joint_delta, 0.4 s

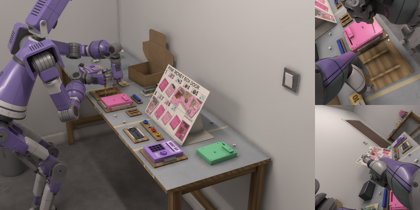R joints 46 5 -58 108 100 96 -24, 504 -42 166, 100 4 3, 4 -100 8, 0, tips 66 95 80, 23 44 59, 5 42 50, -12 41 47. L joints 95 19 -62 81 63 -101 -32, 531 82 68, -5 57 -82, -8 82 57, 18, tips 15 -24 124, 15 -70 125, 7 -43 74, -10 -40 66. Torso joints 374. Base. Camera -324 -2287 1122, 40 81 -44, 90 -44 0

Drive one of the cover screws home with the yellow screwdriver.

R519795446701728134607500t499501500i500504497m500504502r500503499 L500500500500500501499501t500500500i500501500m500500500r500500499 B500500500
